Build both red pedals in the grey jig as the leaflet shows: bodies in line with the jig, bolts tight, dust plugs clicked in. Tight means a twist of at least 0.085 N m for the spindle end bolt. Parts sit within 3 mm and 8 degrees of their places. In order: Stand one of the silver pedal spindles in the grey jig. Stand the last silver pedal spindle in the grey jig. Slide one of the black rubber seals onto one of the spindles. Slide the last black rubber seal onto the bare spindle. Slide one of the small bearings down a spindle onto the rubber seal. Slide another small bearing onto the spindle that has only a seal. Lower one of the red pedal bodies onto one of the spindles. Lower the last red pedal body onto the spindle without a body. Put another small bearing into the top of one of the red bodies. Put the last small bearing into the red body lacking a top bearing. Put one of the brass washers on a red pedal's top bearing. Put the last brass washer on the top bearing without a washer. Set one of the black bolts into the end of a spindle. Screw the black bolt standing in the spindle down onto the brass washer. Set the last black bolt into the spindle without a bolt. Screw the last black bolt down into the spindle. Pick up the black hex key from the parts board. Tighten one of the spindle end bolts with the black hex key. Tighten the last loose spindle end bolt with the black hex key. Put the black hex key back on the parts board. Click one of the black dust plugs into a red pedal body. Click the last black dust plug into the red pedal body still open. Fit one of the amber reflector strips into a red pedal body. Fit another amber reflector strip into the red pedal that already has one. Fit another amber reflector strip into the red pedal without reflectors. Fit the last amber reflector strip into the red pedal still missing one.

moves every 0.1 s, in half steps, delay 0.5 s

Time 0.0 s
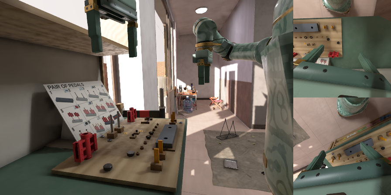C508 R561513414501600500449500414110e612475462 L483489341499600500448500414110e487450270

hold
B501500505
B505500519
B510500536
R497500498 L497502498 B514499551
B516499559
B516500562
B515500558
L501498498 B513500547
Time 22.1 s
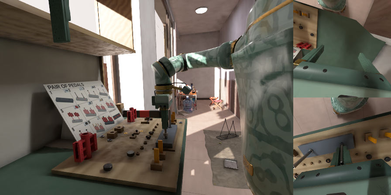C508 R517553395502600501473501404010e548486457 L467489290499600500475500403110e503455229

R501516498
hold
R501502498
hold
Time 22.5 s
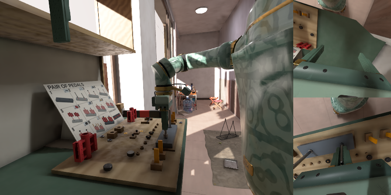C508 R517554395502600501473501404010e548487457 L467489290499600500475500403110e503455229

hold
R501498498499500502528
hold
R502500501
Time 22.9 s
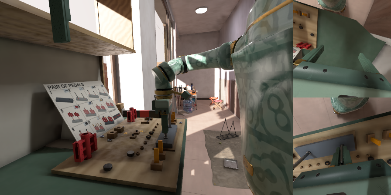C508 R517557395502600501473501404010e548489457 L467489290499600500475500403110e503455229

R502500501
R499498502
R488492504
R475486510
R468486529
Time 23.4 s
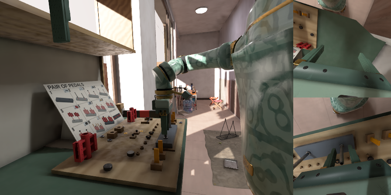C508 R517557395501600501473501404038e548489457 L467489290499600500476500403110e503455229

R465490552
R468500574
R470508590
R475518588
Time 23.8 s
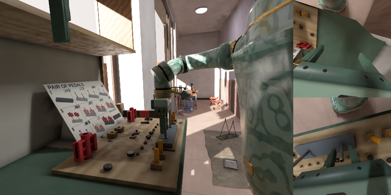C508 R515556395501600500473501404038e548488457 L467489290499600500475500403110e503455229

R482524578503500499500
R490526550
R496524521
R500514504
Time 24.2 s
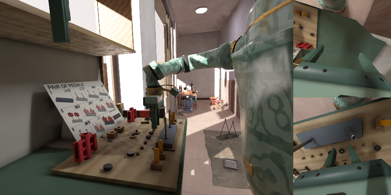C508 R508555408502600500473500404038e553488460 L467489290499600500475500403110e503455229

hold
hold
hold
R500512500
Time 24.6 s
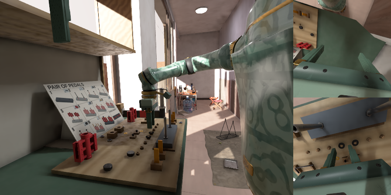C508 R504560422503600500473501404038e559490463 L467489290499600500475500403110e503455229

R500524500499500502500
R501528498
R503524499
hold
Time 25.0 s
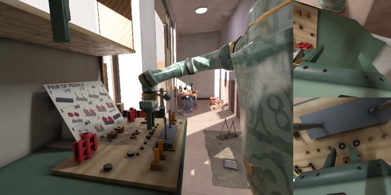C508 R504561422502600501473501404038e559491463 L467489290499600500476500403110e503455229

R500502500
R500500500
hold
hold
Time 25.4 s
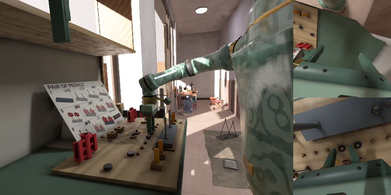C508 R504566422502600500473501404038e559493463 L467489290499600500475500403110e503455229

hold
R500498500500500500483
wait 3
R503492499
R503480499
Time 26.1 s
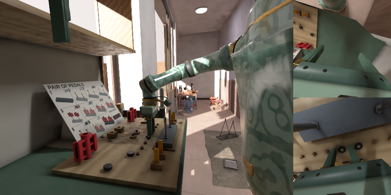C508 R504567422502600500473501404038e559494462 L467489290499600500475500403110e503455229

R506460501
R513436501
R527422503
R543420506
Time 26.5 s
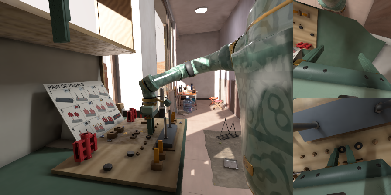C508 R504567422502600500473501404024e559494462 L467489290499600500475500403110e503455229

R559426508
R569434510499502497500
R569450510
R563470509
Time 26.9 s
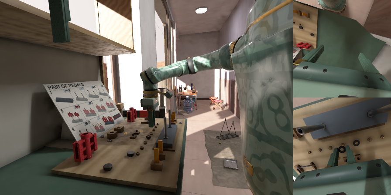C508 R506557422501600500473501404023e561490464 L467489290499600500475500403110e503455229

R547492508
R524508503
R509514501
hold
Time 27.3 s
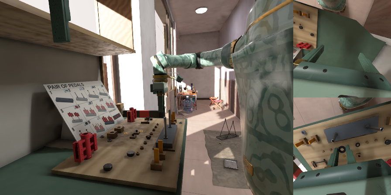C508 R519542424501600500472500404023e573484467 L467489290499600500475500403110e503455229

hold
hold
R499502502
R498506503502498501500
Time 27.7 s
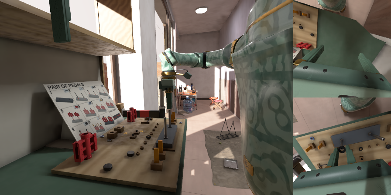C508 R526541425502600500472500404023e582484469 L467489290499600500476500403110e503455229

R498508503
R497506501
R498506499
R500504500
R502502501
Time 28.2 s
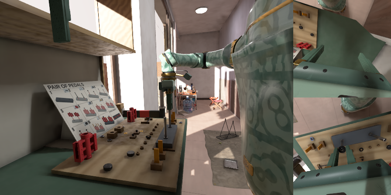C508 R526541425502600500472500404023e582484469 L467489290499600500475500403110e503455229

hold
hold
R501512498
R501528498
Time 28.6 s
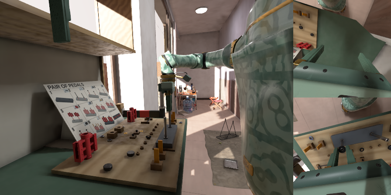C508 R526543426502600500473501404023e582485468 L467489290499600500475500403110e503455229

R500544500
R500556500
R503560499
R503556499
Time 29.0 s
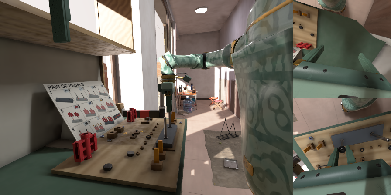C508 R526543426502600500473501404023e582485469 L467489290499600500475500403110e503455229

R503542499
R503526499
R500512500
hold
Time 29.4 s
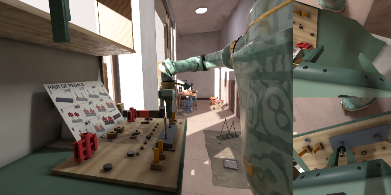C508 R526552426502600501473501404023e581488468 L467489290499600500475500403110e503455229

hold
hold
R502500501500500500515
hold
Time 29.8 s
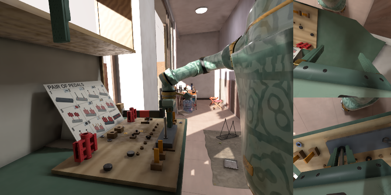C508 R526562425502600501473501404023e580491468 L467489290499600500476500403110e503455229

hold
hold
R493494500
R481488504e487492499
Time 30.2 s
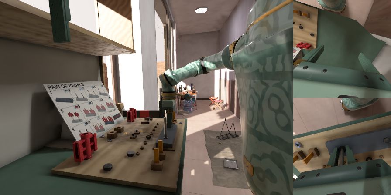C508 R526562425502600501473501404023e580491468 L467489290499600500475500403110e503455229

R465482499e467486496
R450480483e446490492
R437482465
R427488447
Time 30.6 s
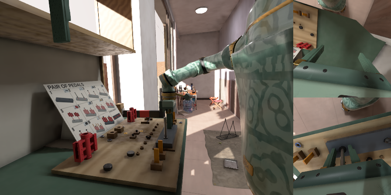C508 R526562426502600501473501404038e580491468 L467489290499600500475500403110e503455229

R428494438
R436502441
R454510457
R477518476
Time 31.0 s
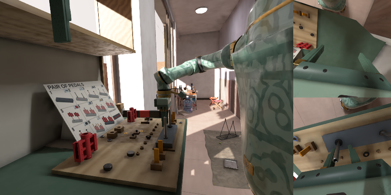C508 R519559425502600500473501404038e573489467 L467489290499600500476500403110e503455229

R494516491
hold
R500500500
hold
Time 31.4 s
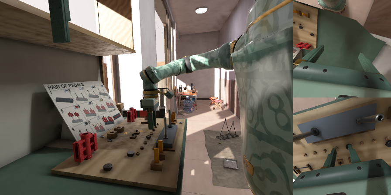C508 R504558413502600501473502404038e554489460 L467489290499600500475500403110e503455229

hold
R500512500
R500524500
R500528500
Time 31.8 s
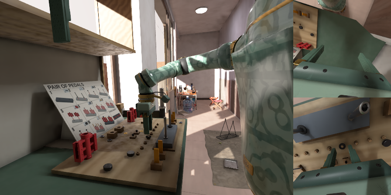C508 R501561410502600501473502404038e550491458 L467489290499600500475500403110e503455229

R500524500
R503514499
hold
hold
R500498500
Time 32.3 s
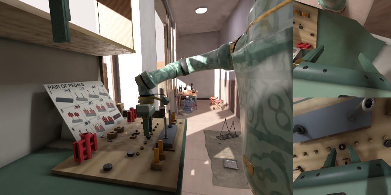C508 R501564410502600501473502404038e550492458 L467489290499600500476500403110e503455229

R500498500498502499482
hold
R500498500500500500500
hold
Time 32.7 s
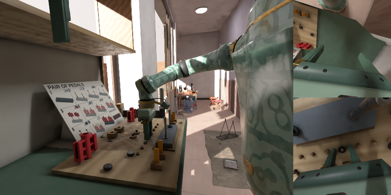C508 R501568410502600501473502404038e549494458 L467489290499600500475500403110e503455229

hold
R501486498
R503470499
R509448494
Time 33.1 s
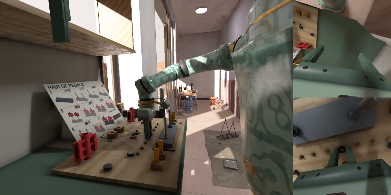C508 R501567410502600500472501404023e549494458 L467489290499600500475500403110e503455229

R516428486
R526420476
R537422467
R546430456
R552442450
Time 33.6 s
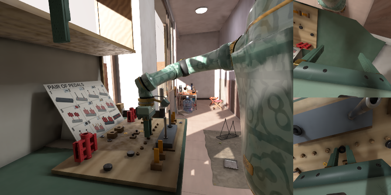C508 R501564410502600501472501404023e550492458 L467489290499600500475500403110e503455229

R550460454
R543480461
R528500478498500499500
R514514490
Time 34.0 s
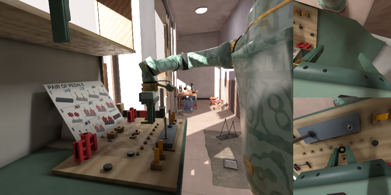C508 R506548405501600501472501404023e551484459 L467489290499600500476500403110e503455229

hold
R501504498
hold
hold
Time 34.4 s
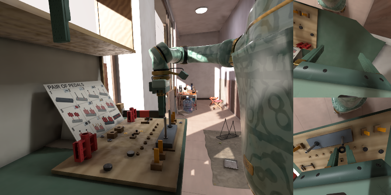C508 R515539397501600501472501404023e550477458 L467489290499600500476500403110e503455229

R499502502
R499504502
R499506502
R498506503
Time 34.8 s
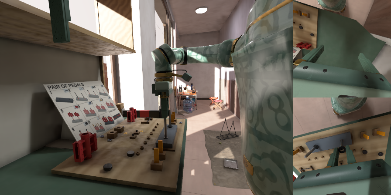C508 R517541394502600500472501404023e549478457 L467489290499600500475500403110e503455229

R499506502
R500504500
hold
R502504501
hold
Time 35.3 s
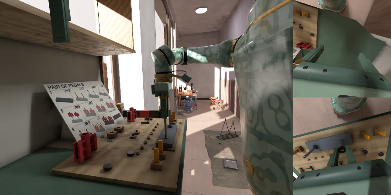C508 R517542395502600500472501404023e549479458 L467489290499600500475500403110e503455229

hold
hold
hold
R501510498
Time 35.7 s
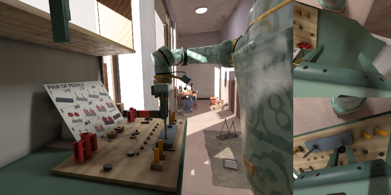C508 R517543395502600500472501404023e549479458 L467489290499600500475500403110e503455229

R501526498
R500546500
R500558500
R503562499
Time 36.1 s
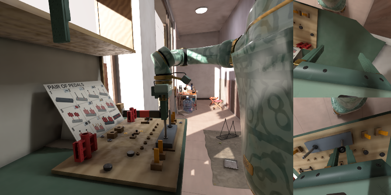C508 R517543395502600500472501404023e549479458 L467489290499600500476500403110e503455229

R503556499
R502542501
R502526501
R500512500
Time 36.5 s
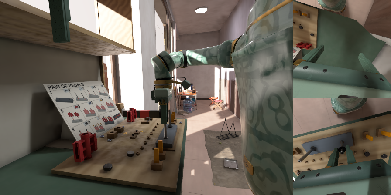C508 R517549395502600500472501404023e548483457 L467489290499600500475500403110e503455229

hold
hold
hold
R503498499500500500514
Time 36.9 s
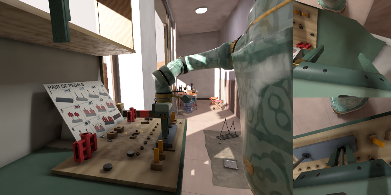C508 R517561395502600500472501404023e548490457 L467489290499600500475500403110e503455229

R503498499500500500509
hold
R500500500
R497498501
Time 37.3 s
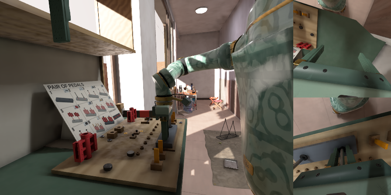C508 R517562395502600500472501404023e548491457 L467489290499600500475500403110e503455229

R488492504
R477484507
R477466507
R482448510
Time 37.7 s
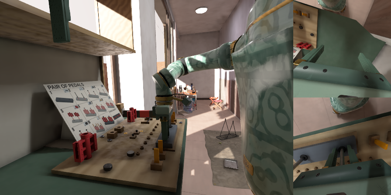C508 R517562395502600500472501404032e548491457 L467489290499600500475500403110e503455229

R489430521
R498422537
R518436558
R537456577
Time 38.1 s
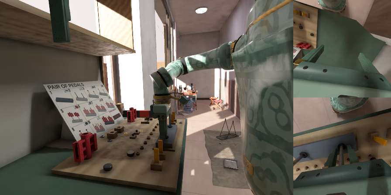C508 R514561396502600500472501404032e547490457 L467489290499600500475500403110e503455229

R549472587
R554484591
R557492590
R557496590
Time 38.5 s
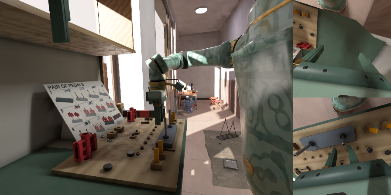C508 R512547400502600500472500404032e551482459 L467489290499600500475500403110e503455229

R557500590
R559504591503500499500
R560510589
R560518589
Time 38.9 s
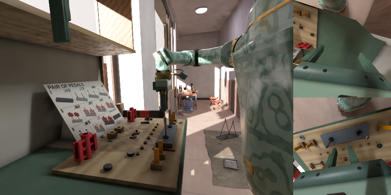C508 R521540418501600499472500404032e572481467 L467489290499600500475500403110e503455229

R556534584
R548548575e560514483
R534568552e536516487 Le500500500
R520580529503500499500
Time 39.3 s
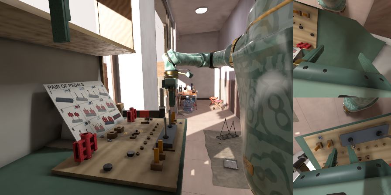C508 R532540437501600499473499404032e596485468 L467489290499600500475500403110e503455229

R510568511
R505546503
R500522500
hold
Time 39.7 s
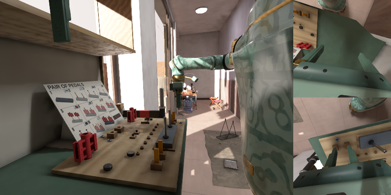C508 R544546454501600499473499404032e614488465 L467489290499600500475500403110e503455229

hold
hold
R499514497
R499530494
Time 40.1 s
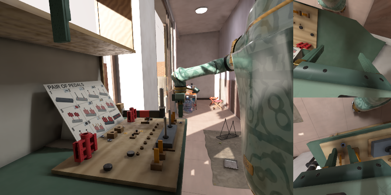C508 R546560458502600499473500404032e615489464 L467489290499600500475500403110e503455229

R499534497
R500528500
R501516498
hold
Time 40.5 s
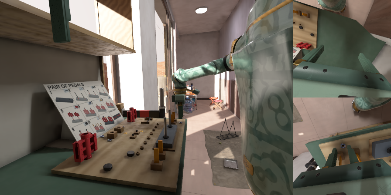C508 R546562458501600499473500404032e615489464 L467489290499600500475500403110e503455229

hold
hold
R500500500500500500468
hold
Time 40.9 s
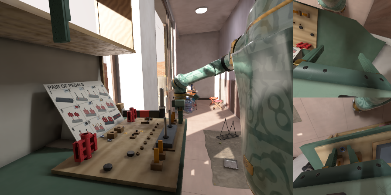C508 R546568457502600499473500404032e612489465 L467489290499600500475500403110e503455229

hold
hold
R499490497
R499474494
R488452481
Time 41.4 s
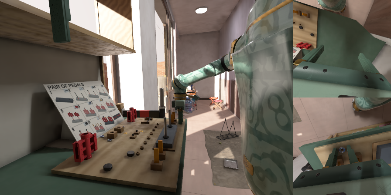C508 R546569457502600499473500404018e612489465 L467489290499600500475500403110e503455229

R476432459
R464424440498500499500
R458426431
R453432424
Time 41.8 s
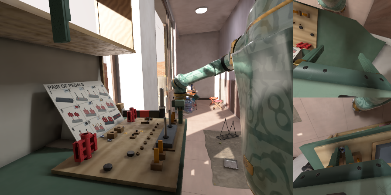C508 R546567457502600500473500404018e612489465 L467489290499600500475500403110e503455229

R451436420
R453446421
R454460426e412474504
R467480444e434474499
